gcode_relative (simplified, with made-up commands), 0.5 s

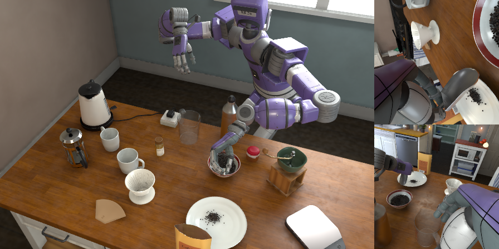R 411 -11 301, -26 34 -91, 79 61 0, 60, tips 15 9 124, 21 84 126, 4 85 126, -12 84 122. L 541 450 150, 35 78 -52, -84 51 19, 4, tips 15 -38 124, 22 -56 125, 4 -58 125, -12 -52 121. Camera 1068 1094 1121, -37 -64 -67, -86 50 -1

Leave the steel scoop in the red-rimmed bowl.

T1 G91 G1 X0.0 Y0.0 Z0.0 A0.0 B0.0 C0.0 S59.7
T2 G91 G1 X-42.8 Y-45.0 Z-44.9 A-9.9 B-5.7 C-0.8 S0.0
